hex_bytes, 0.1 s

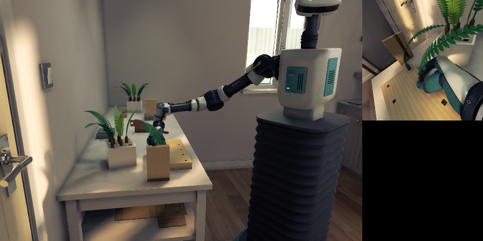R -90 452 1139, 51 61 -61, -77 1 -63, 15, tips 15 31 124, 24 61 126, 7 62 125, -10 40 66, -21 39 60. Base. Camera 1269, 0 26 97, 100 -1 0

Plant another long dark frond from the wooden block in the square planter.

800800800800800800FFF8008008008007EE8007FF7F1800800800800800800800800800800
